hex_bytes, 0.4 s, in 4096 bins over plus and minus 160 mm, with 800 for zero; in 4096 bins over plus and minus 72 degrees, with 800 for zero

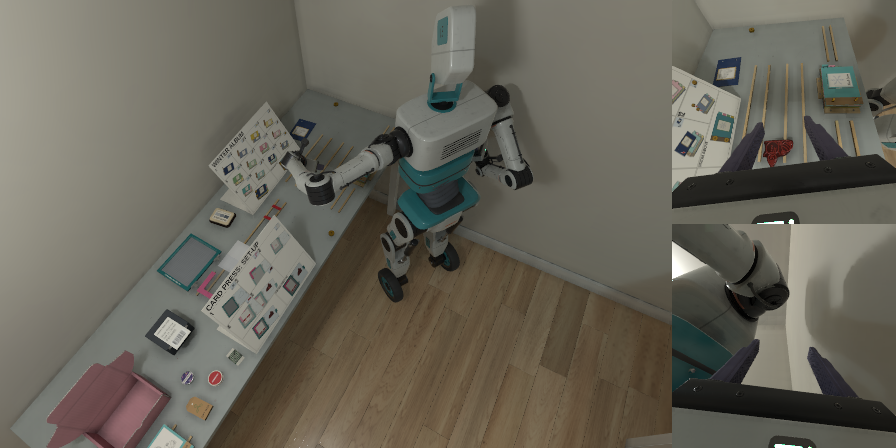R 505 1237 1263, -35 -89 28, 41 12 90, 90. L -182 1352 1156, 22 79 58, 93 1 -37, 74. Base. Camera 1487, -5 85 53, 100 6 0

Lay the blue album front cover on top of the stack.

8008008008008008004C98088058077F580080C6BC800800680
